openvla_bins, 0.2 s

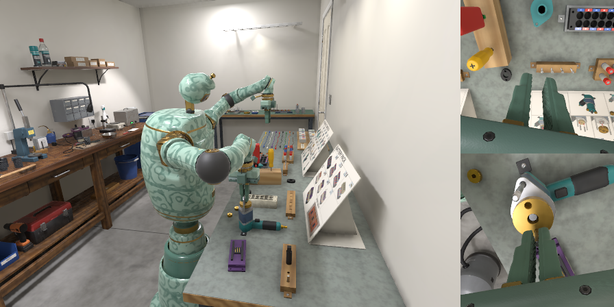R 56 173 1047, 4 96 29, 95 5 -30, 6. L 215 -187 1552, 4 95 29, 43 -28 86, 14. Base. Camera 613, -4 -95 -29

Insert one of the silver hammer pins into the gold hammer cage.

129 128 128 128 128 128 48 128 128 128 128 128 128 33 128 128 128
